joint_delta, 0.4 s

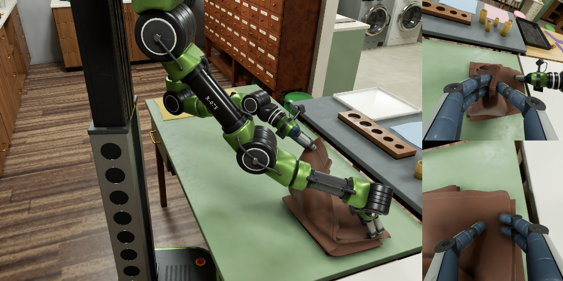R joints 14 31 45 48 -83 47, 685 -259 856, 37 12 -92, 21 -98 -4, 24, tips 0 -21 145, 12 20 147, -12 20 146. L joints -39 -5 114 7 -40 122, 527 -74 1051, 76 -4 -65, 14 -96 23, 4, tips 0 11 143, 12 -9 144, -12 -11 145. Torso joints 733. Base. Camera 136 -1063 1687, 5 85 -52, 100 -6 0

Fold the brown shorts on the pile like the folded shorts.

R501506481504506490504t500500500i500500500m500509503 L410468542347498608496t500484492i500511495m500513494 B500500500
